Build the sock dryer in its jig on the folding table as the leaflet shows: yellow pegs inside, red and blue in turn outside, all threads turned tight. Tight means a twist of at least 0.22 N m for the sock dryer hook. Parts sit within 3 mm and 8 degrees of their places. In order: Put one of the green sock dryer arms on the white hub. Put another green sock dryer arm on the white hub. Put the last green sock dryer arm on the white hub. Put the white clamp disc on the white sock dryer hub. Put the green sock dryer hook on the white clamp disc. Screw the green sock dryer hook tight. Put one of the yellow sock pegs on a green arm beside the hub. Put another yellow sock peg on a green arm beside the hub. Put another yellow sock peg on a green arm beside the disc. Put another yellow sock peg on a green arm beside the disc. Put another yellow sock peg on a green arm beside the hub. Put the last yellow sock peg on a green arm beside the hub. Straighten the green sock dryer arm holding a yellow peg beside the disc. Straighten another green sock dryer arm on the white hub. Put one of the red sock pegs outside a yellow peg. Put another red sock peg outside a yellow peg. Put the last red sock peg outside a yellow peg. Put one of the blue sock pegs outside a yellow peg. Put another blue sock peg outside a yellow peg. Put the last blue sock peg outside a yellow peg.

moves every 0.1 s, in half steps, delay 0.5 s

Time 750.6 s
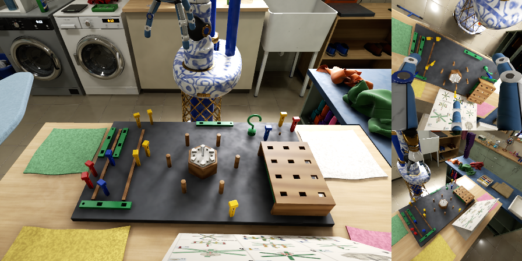C543 R482560412500600499600500491142t500418647i571541647m429541647e497503492

hold
B503498501
B511492505
B522484510
B531478514
B537475516
B539473517
B537474516
B532477514
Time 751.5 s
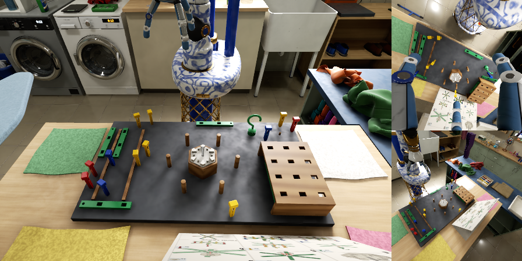C543 R481560409500600499600500492142t500418647i571541647m429541647e496503490

B524483511
B514490506
hold
hold
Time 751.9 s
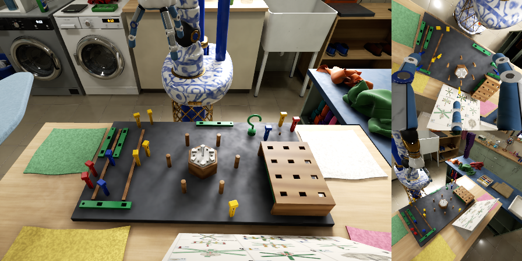C543 R474560396500600499600500496142t500418647i571541647m429541647e485503476

hold
hold
R511508492501502494500
R527518482500504487500
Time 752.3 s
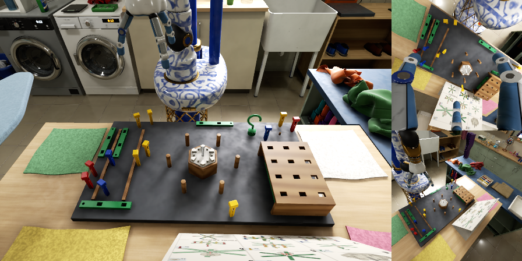C543 R469561385501600499600499499142t500418647i571541647m429541647e478503466

R544534466501508476500
R560546456501510467500
R568552449501512462500
R573556447500512460500
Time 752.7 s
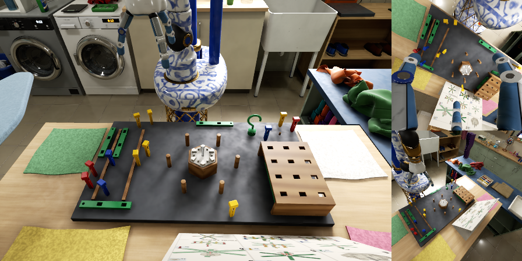C543 R470561385501600499600499499142t500418647i571541647m429541647e478503466

R573556447501514458500
R573556447503514459500
R574556445503512459500
R574558445505512458500
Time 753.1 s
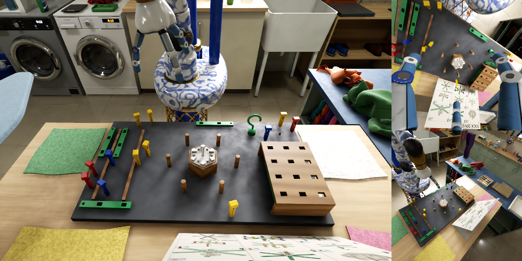C543 R480568378519598500598481493142t500418647i571541647m429541647e473504460

R573558447505512458500
R573558447505510458500
R573556447505510458500
R574558445507510459500
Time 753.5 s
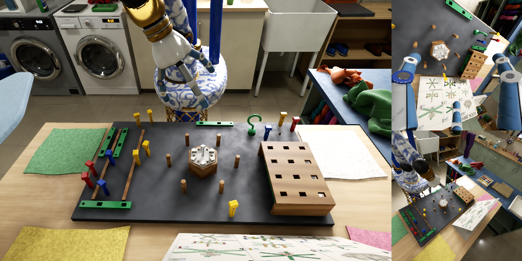C543 R496580366546589500587454483142t500418647i571541647m429541647e464508448

R576558446507510459500
R576558446507510459500
R576558446509510460500
R576558446510508458500
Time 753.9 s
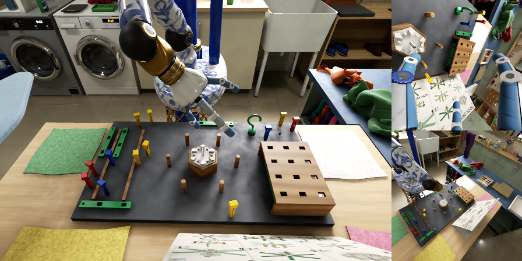C543 R511590357568574500572434476142t500418647i571541647m429541647e455518432

R575558448509506460500
R569554452510506462500
R552542463507506472500
R535528475505504480500
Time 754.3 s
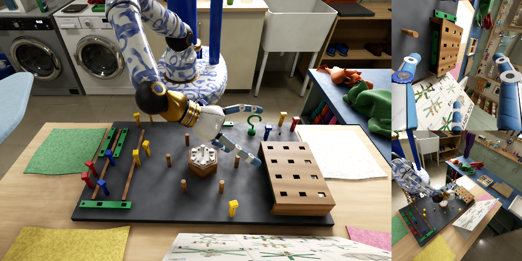C543 R529603344588548500545417466142t500418647i571541647m429541647e448535414

R517512488
hold
R498500499498502499500
hold
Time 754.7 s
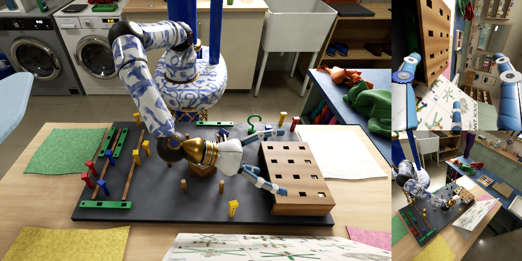C543 R544614333597523500521412458142t500418647i571541647m429541647e449560399

hold
R496510500
R496520500498502499500
R508526497
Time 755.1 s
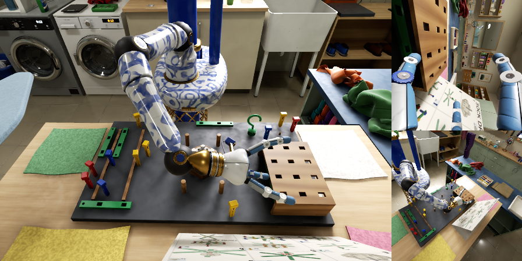C543 R547616331599517499515411457142t500418647i571541647m429541647e451569396

R526526497498502499500
R538522499
R545520500500502500500
R547516499
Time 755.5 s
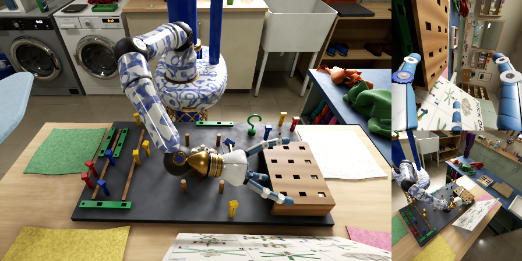C543 R547617331599517498514411457142t500418647i571541647m429541647e451570396

R543516499
R530516499
R516514499
R499510502
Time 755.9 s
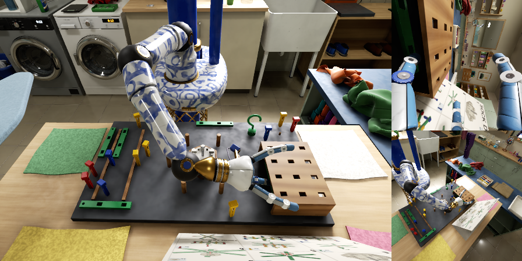C543 R552623330599516497513410458142t500418647i571541647m429541647e453575394

R482502504
R471500508
R468500511t500497499
R468500511t500496499
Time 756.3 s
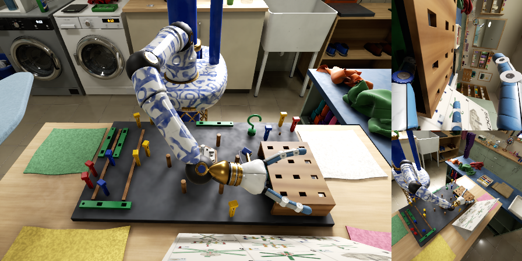C543 R560626330599516497513410458142t500418647i571541647m429541647e458578392

R467500513t500495498
R468502511t500495498
R468500511
R468500511t500494498
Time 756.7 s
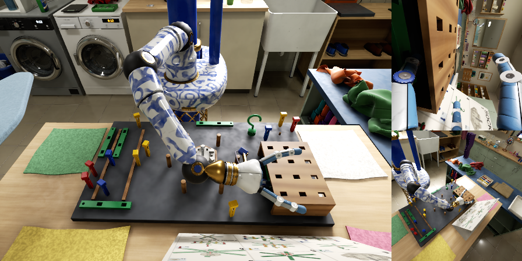C543 R556627331599516496513410458142t500421648i571541647m429541647e456578393

R468500511t500494497
R468502511t500494497
R467502513t500494497
R468502511t500493497
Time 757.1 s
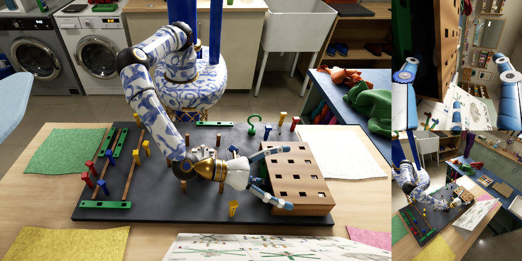C543 R550627333599516496512410457142t500420648i571541647m429541647e451577395

R468502511
R470502510
R473502509t500492497
hold
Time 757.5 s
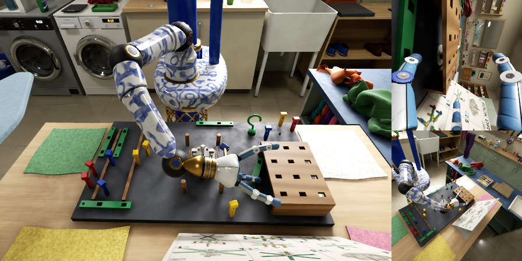C543 R543627335599516496512410457142t500420647i571541647m429541647e445575397

R493502501t500491497
hold
Rt500491496
R498498499
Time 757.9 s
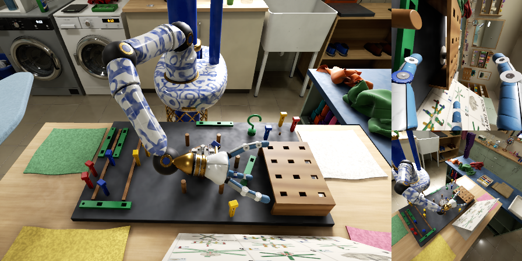C543 R537627338599516496512410457142t500420647i571541647m429541647e441574399

R499484497499498502500t500490496
R499470497503498504500t500498498i498499500m502499500
R500466500518502509500t500511501i493496500m507496500
R501470507537508516500t500517502i490494500m510494500
R499484511550512521500t500514501i491495499m509494499
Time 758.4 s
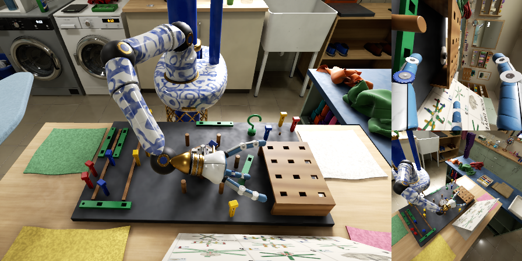C543 R536627338599515496512410457142t500420647i571541647m429541647e440574400

R499494511557516524500t500510500i491495499m509495499
R499498511558520527500t500507500i490494500m510495500
R499500511555522528500t500505500i489494500m511494500
R499500511556524526500t500505500i489494500m511494500
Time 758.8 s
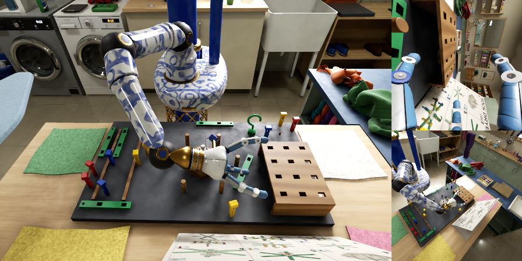C543 R536621338598520497516415449138t500421646i566538647m434538647e441568401

R499502511556528526500t500506500i490494500m510494500
R499500511554532527500t500508500i490494500m511494500
R499500511551534528500t500509500i490494500m511494500
R499502511548536529500t500509500i490494500m510494500
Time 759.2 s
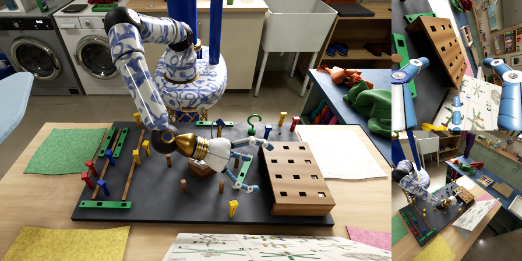C543 R535621340592538496519446418110t500435646i554531647m446531646e447553403

R499502511548538529500t500509500i490494500m510494500
R499500511546542528500t500509500i490494500m510494500
R501500512545544527500t500512500i490494500m510494500
R501502512542546528500t500512500i496498500m504497500
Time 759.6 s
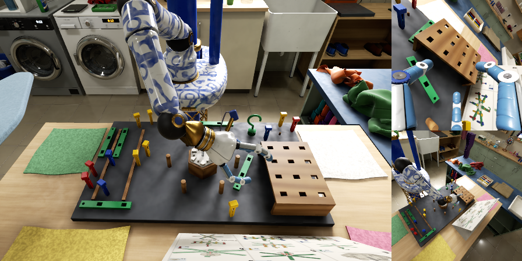C543 R535621343583555497506486401085t500443646i541524647m459524647e458541406

R501502512539548529500t500512500i496498500m504497500
R501500512536550527500t500512500i497498500
R501502512533552528500t500502500i495497499m504498499
R499502511530552529500t500508497i485492494m514492494
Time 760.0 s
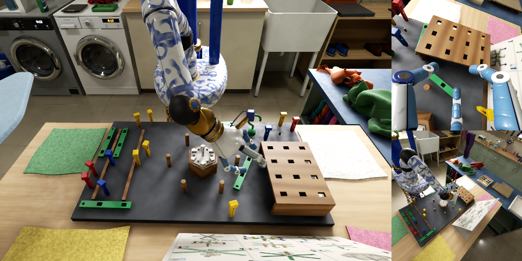C543 R535622345570571497477519405059t500454646i530517647m471517647e470532410

R502502510529554528500t500504500i499500500m501500500
R501502512526556529500t500507498i495497498m505497498
R501502512524558528500t500498502i507504503m494504503
R502502510520558528500t500499501
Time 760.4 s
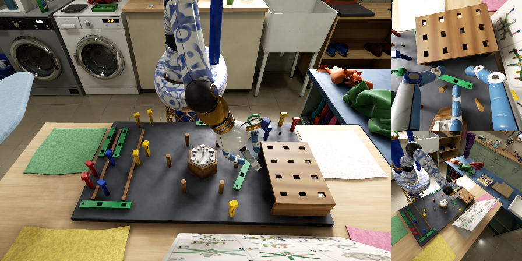C543 R535623348554584498441536427041t500470647i524514647m476514647e482527415

R502504510517560529500i505503502
R501508512513560529500
R501512512511560528500
R502522510507556526500
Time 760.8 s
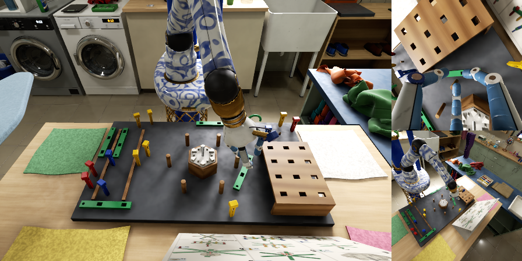C543 R534624350538592498415534459029t500474645i518511645m482511645e494525419

R503534508504550524500
R502538505503534517500
R500536504502518510500
R499524502500508504500
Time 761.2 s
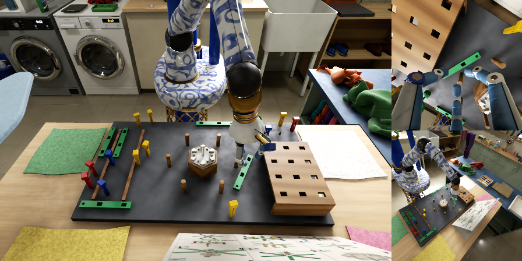C543 R534625352517599499402517509036t500473646i523513646m478513647e505526423

hold
hold
hold
R498516504500502500500
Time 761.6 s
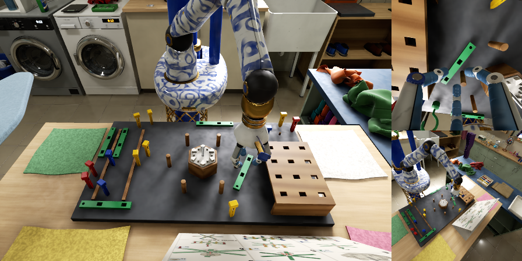C543 R534632354502600500408502539037t500473646i523513647m478513647e515530424

R497534505500504500500
R497542505500506500500
R497540505
R498532504
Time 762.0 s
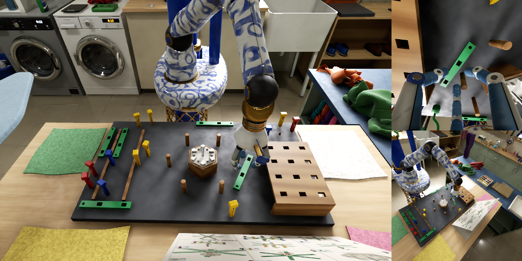C543 R534634354501600500409501541037t500473646i523513647m478513647e517532423

R499526502
R500514500
hold
R500500500
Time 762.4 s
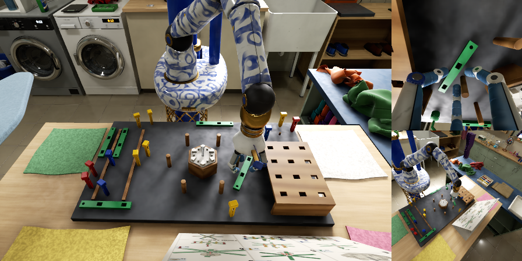C543 R534641355501600500410501544037t500473646i523513647m478513647e518534422

Rt500505500i496497500m504497500
hold
Rt500505500i496497500m504497500
Ri495498500m505497500
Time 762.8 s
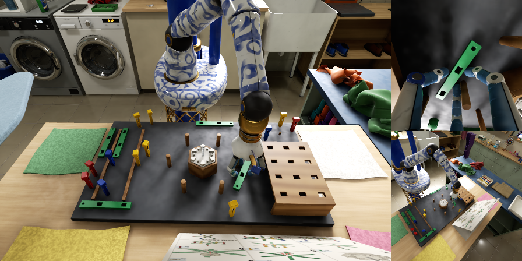C543 R533646355501600500410501544037t500473646i523513647m478513647e519536420

Rt500499500i495497500m505497500
Ri495497500m506497500
Ri497498499m501499499
Rt500506498i497498498m506497497
R499502497498502499500t500508497i496497497m507495496
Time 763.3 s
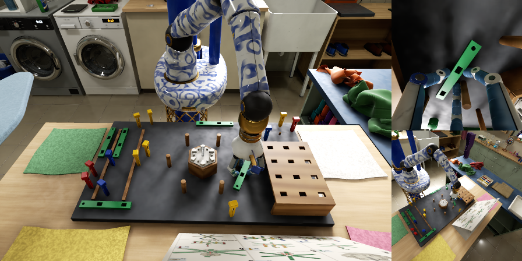C543 R533646355501600500410501544030t500477647i520511647m480512647e519536420

Rt500507498i497497498
Rm503496498
Ri498496499m502496499
R500500500
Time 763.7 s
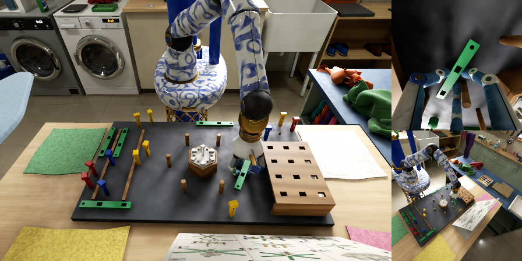C543 R533645355501600500410501544027t500476647i516510647m481511648e519536420

hold
hold
R500480500
R500458500
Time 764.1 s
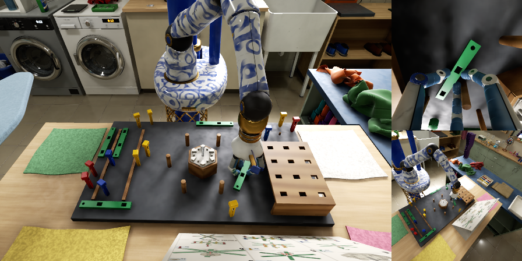C543 R533646355501600499411501545023t500478647i514510646m484510646e519536420

R500438500i499495499m502496499
R500426500
R496420503502498501500
R491418504502494501500
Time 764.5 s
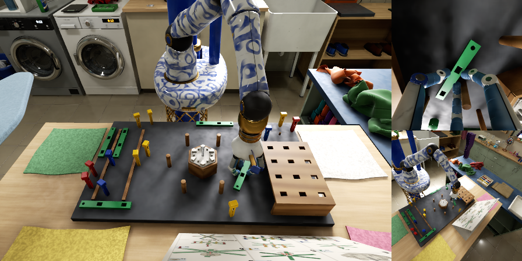C543 R533646355501600499411502545023t500478647i514510646m484510646e519536420

R479418510500486500500
R464422518500478500500
R444436532502466501500
R427454544502456501500
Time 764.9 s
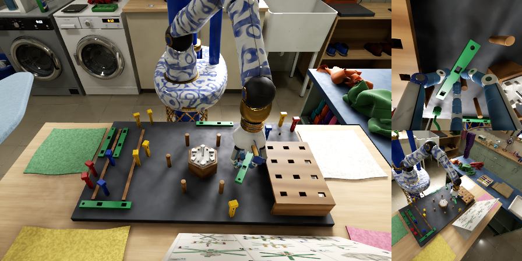C543 R533634355501600499411502545023t500477647i515509646m484510646e517531424

R411474552502448501500
R404490557502442501500
R404502557502440501500
R406510554502442501500
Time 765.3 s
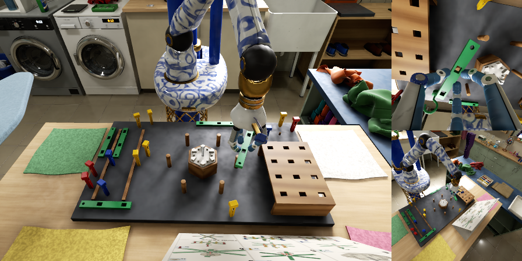C543 R529617357502600499407502536023t500477647i515509646m484510646e511522431

R416526547502448501500
R431542539502458501500
R452556529501470503500
R470562519499480502500
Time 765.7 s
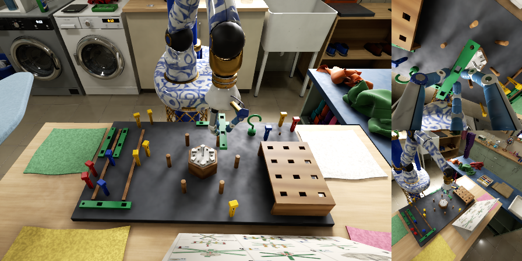C543 R512611368502600499400502500023t500477647i515509646m484510646e499512440

R484558510500490500500
R493546505
R497526501
hold
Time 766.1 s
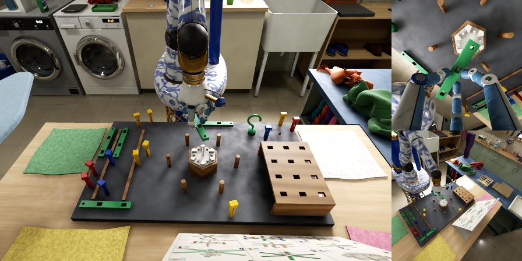C543 R494616377502600499407501464023t500477647i515509646m484510646e490508445

hold
hold
hold
R497504501501502498500
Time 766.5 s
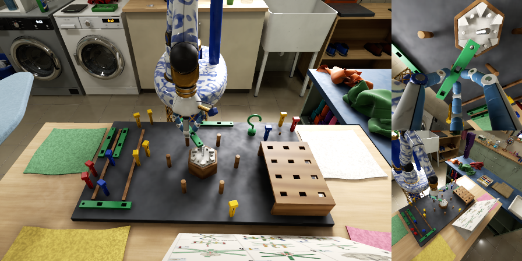C543 R490627380501600499411501455023t500477647i515509646m484510646e490510440

R497510501500504496500
R498512499
R500512500
R500510500
R500508500
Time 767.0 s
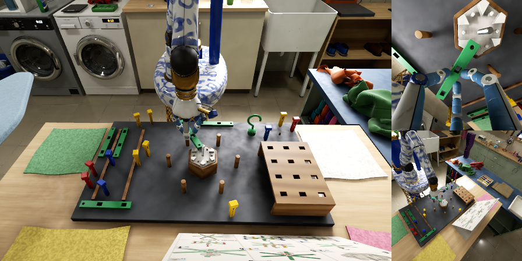C543 R490629380501600499411501455023t500477647i515509646m484510646e490511440

hold
hold
Rm500496499
hold
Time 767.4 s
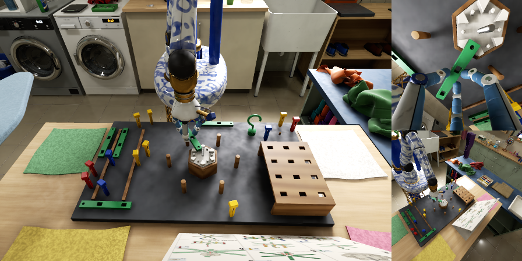C543 R489632380503600499410503457023t500477647i515509646m484510646e490512438

Rt500505498i499497499m500497499
Rt500502500i500499500m500499500
Rt500499500i501500500m500501500
Rt500499500i501501500m499501500
Rt500498500i502501500m498501500
Rt500498500i503501500m497501500
Rt500495499i507503500m493503500
Rt500496499i507503500
Rt500499499
